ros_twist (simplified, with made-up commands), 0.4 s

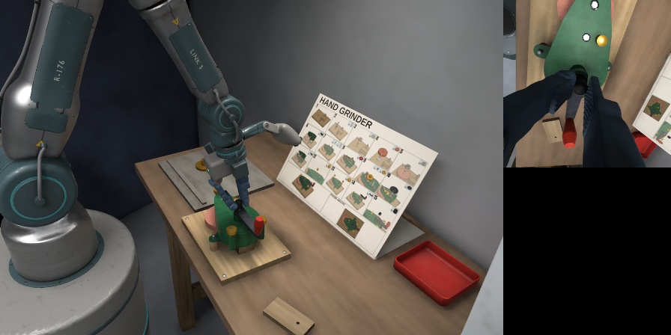R 412 -153 150, 17 -8 -98, 90 -40 18, 16. Base. Camera -213 -674 759, 66 52 -54, 62 -78 1

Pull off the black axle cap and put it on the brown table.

twist: {linear: {x: 0.008, y: -0.064, z: 0.071}, angular: {x: 0.00, y: 0.00, z: 0.00}}
gripper: {position: 0.010}
cmd_vel: {linear: {x: 0.000, y: 0.000}, angular: {z: 0.000}}
